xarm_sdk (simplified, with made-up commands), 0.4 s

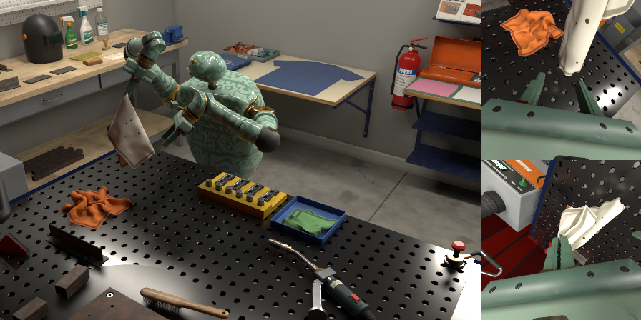R 550 -92 371, 47 -28 -84, -59 60 -53, 3. L 498 34 194, 50 -52 -69, -71 -70 1, 56. Base. Camera 1786 1235 1026, -74 -49 -47, -56 83 1
right.set_servo_cartesian([549.5, -92.4, 370.9, -147.6, 6.8, -131.0])
right.set_gripper_position(22)
left.set_servo_cartesian([497.7, 34.4, 193.7, 179.2, -46.2, -44.8])
left.set_gripper_position(434)
base.move(0.0, 0.0, 0.0)

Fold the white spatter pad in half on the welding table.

right.set_servo_cartesian([555.4, -93.1, 372.2, -147.1, 6.9, -139.9])
right.set_gripper_position(45)
left.set_servo_cartesian([492.6, 26.2, 209.3, 180.0, -45.5, -36.5])
base.move(-0.1, -0.3, 0.0)
